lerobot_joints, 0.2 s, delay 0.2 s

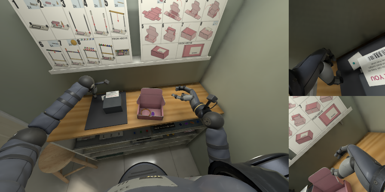R joints -16 12 17 138 36 -47 67, 475 -247 1023, 65 72 -24, 74 -67 0, 42, tips 15 19 124, 24 75 125, 6 76 126, -10 40 66, -21 39 59. L joints 51 33 -51 81 23 -79 45, 661 276 886, -4 16 -99, -97 -23 0, 22, tips 17 -21 106, 17 -73 107, 6 -44 74, -10 -40 66, -22 -40 59. Torso joints 713. Base. Head -9 49. Camera 128 -12 1421, 65 -10 -75, -15 -99 0
{"right_j1.pos": -15.7, "right_j2.pos": 11.9, "right_j3.pos": 17.2, "right_j4.pos": 137.6, "right_j5.pos": 36.3, "right_j6.pos": -47.0, "right_j7.pos": 66.8, "right_grip.pos": 44, "right_thumb_x.pos": 15.0, "right_thumb_y.pos": 18.8, "right_thumb_z.pos": 124.1, "right_index_x.pos": 23.5, "right_index_y.pos": 75.5, "right_index_z.pos": 125.2, "right_middle_x.pos": 6.1, "right_middle_y.pos": 75.6, "right_middle_z.pos": 125.7, "right_ring_x.pos": -9.7, "right_ring_y.pos": 40.5, "right_ring_z.pos": 66.0, "right_little_x.pos": -21.4, "right_little_y.pos": 38.7, "right_little_z.pos": 59.4, "left_j1.pos": 51.4, "left_j2.pos": 33.3, "left_j3.pos": -50.5, "left_j4.pos": 81.4, "left_j5.pos": 23.3, "left_j6.pos": -79.4, "left_j7.pos": 44.8, "left_grip.pos": 23, "left_thumb_x.pos": 16.8, "left_thumb_y.pos": -20.7, "left_thumb_z.pos": 106.1, "left_index_x.pos": 16.6, "left_index_y.pos": -72.6, "left_index_z.pos": 107.5, "left_middle_x.pos": 6.0, "left_middle_y.pos": -43.6, "left_middle_z.pos": 73.8, "left_ring_x.pos": -9.8, "left_ring_y.pos": -40.0, "left_ring_z.pos": 66.1, "left_little_x.pos": -21.6, "left_little_y.pos": -39.5, "left_little_z.pos": 59.3, "t1.pos": 712.5, "forward.pos": 0.0, "left.pos": 0.0, "turn_left.pos": 0.0, "pan.pos": -8.7, "tilt.pos": 48.8}

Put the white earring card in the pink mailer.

{"right_j1.pos": -15.7, "right_j2.pos": 11.9, "right_j3.pos": 17.2, "right_j4.pos": 137.6, "right_j5.pos": 36.4, "right_j6.pos": -46.9, "right_j7.pos": 66.7, "right_grip.pos": 43, "right_thumb_x.pos": 15.1, "right_thumb_y.pos": 19.0, "right_thumb_z.pos": 124.2, "right_index_x.pos": 23.7, "right_index_y.pos": 74.7, "right_index_z.pos": 125.2, "right_middle_x.pos": 6.0, "right_middle_y.pos": 75.7, "right_middle_z.pos": 125.8, "right_ring_x.pos": -9.7, "right_ring_y.pos": 40.5, "right_ring_z.pos": 65.5, "right_little_x.pos": -21.2, "right_little_y.pos": 38.8, "right_little_z.pos": 59.4, "left_j1.pos": 49.9, "left_j2.pos": 32.5, "left_j3.pos": -50.9, "left_j4.pos": 78.6, "left_j5.pos": 21.5, "left_j6.pos": -76.7, "left_j7.pos": 45.8, "left_grip.pos": 24, "left_thumb_x.pos": 16.9, "left_thumb_y.pos": -20.7, "left_thumb_z.pos": 106.1, "left_index_x.pos": 16.7, "left_index_y.pos": -72.6, "left_index_z.pos": 107.4, "left_middle_x.pos": 5.7, "left_middle_y.pos": -43.7, "left_middle_z.pos": 73.7, "left_ring_x.pos": -9.9, "left_ring_y.pos": -40.4, "left_ring_z.pos": 65.4, "left_little_x.pos": -21.0, "left_little_y.pos": -39.6, "left_little_z.pos": 58.6, "t1.pos": 712.5, "forward.pos": 0.1, "left.pos": 0.0, "turn_left.pos": 0.0, "pan.pos": -8.6, "tilt.pos": 48.7}
